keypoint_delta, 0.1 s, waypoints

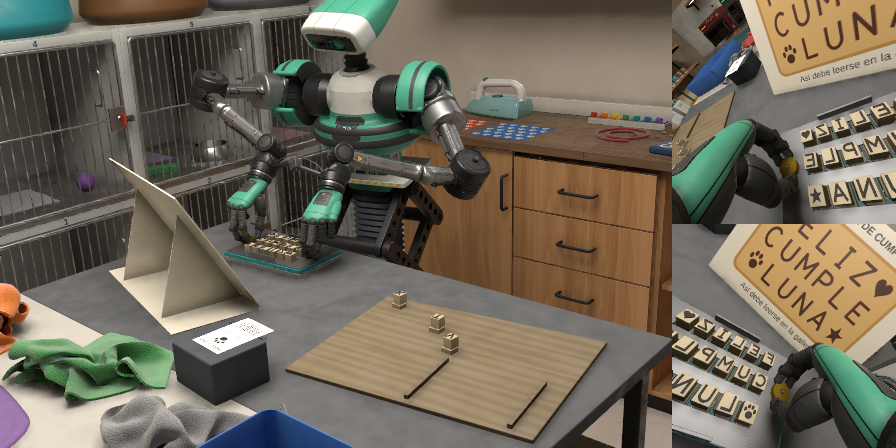R -239 625 1824, 3 100 -8, -70 -4 -71, 17, tips 16 31 123, 25 62 124, 6 65 125, -10 43 56, -22 42 51. L -87 625 1701, -7 100 -2, 38 4 92, 18, tips 16 -31 123, 24 -66 126, 5 -63 124, -10 -43 56, -22 -42 51. Base. Camera 667, -2 32 95, 100 6 0

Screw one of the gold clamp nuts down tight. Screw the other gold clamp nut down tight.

R500500500489500491512501512t508530487i496486495m499483493r500500500l501499501 L500497496500500488500502528t502471487i497520493m500508496r500500500l501501501 B500500500
